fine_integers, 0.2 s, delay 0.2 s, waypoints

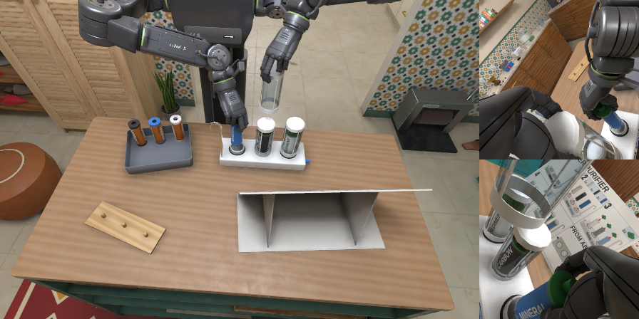R 428 106 162, 0 0 -100, 82 57 0, 31, tips 12 15 104, 21 58 105, 5 59 105, -8 36 47, -18 35 43. L 391 198 328, 0 -1 -100, -82 57 -1, 49, tips 13 -7 105, 20 -68 105, 5 -69 105, -9 -36 47, -18 -35 42. Base. Camera 1016 143 775, -59 -3 -80, -7 100 2
42820,10639,16195,14546,27836,-72,3059,1158,1505,10429,2061,5797,10537,486,5851,10543,-842,3593,4677,-1810,3462,4303,39103,19815,32842,14625,-27758,133,4942,1319,-675,10479,2004,-6845,10538,534,-6909,10516,-860,-3605,4686,-1830,-3497,4241,0,0,0

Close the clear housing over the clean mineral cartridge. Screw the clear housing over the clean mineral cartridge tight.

42948,10850,12307,14541,27836,-2,1676,1552,4562,9435,1796,4131,10025,463,4243,9912,-851,3612,4642,-1759,3386,4375,39138,19758,32863,14727,-27665,120,3500,1572,-3985,9771,1810,-5141,10226,506,-5260,10008,-871,-3628,4678,-1771,-3405,4330,4,48,6
